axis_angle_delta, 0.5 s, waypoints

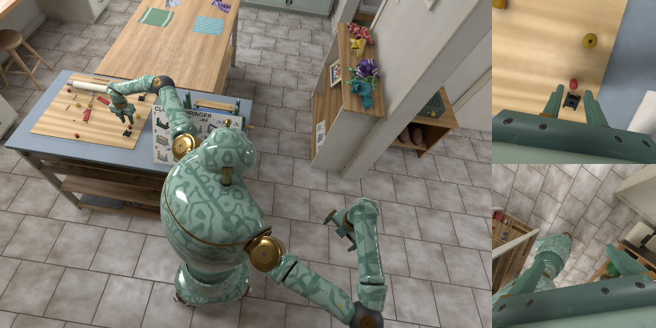R 341 -331 273, 0 0 -100, 0 -100 0, 110. L -30 757 66, 0 -1 -100, 67 -74 0, 36. Base. Camera -188 -340 1219, 38 39 -84, 80 -59 9

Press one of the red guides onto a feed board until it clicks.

right position: 0.0 0.0 0.0
left position: 0.0 0.1 -3.8; rotation: 0.85 0.32 -0.42 0.1
base: 0.0 0.0 0.0
